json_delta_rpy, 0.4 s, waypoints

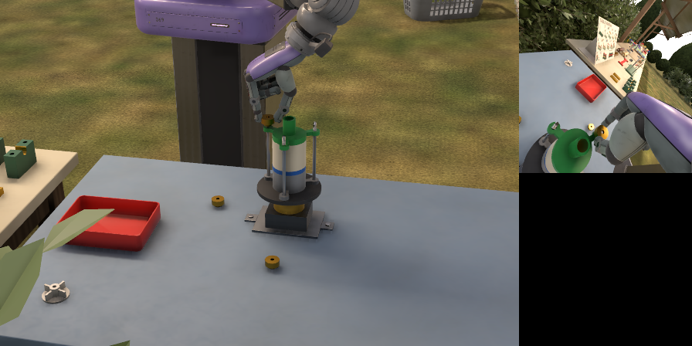R 545 360 1004, 0 0 -100, 26 -96 0, 2, tips 15 30 121, 16 63 122, 7 32 73, -8 28 66, -17 31 57. Base. Camera 1735 777 1561, -83 -30 -47, -33 94 -2

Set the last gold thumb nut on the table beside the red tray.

{"arm": {"position": {"x": -0.2, "y": 0.8, "z": 0.0}, "rotation": {"roll": 0.4, "pitch": 0.3, "yaw": 31.5}, "grip": 0.00, "thumb": {"thumb_x": 1.9, "thumb_y": 19.6, "thumb_z": -7.6}, "index": {"index_x": 2.9, "index_y": -19.3, "index_z": -5.6}, "middle": {"middle_x": 0.0, "middle_y": 1.2, "middle_z": -2.8}, "ring": {"ring_x": 0.0, "ring_y": -0.1, "ring_z": -3.5}, "little": {"little_x": 0.3, "little_y": 0.1, "little_z": 0.4}}, "base": {"forward": 0.1, "left": -0.1, "turn_left": 0.0}}
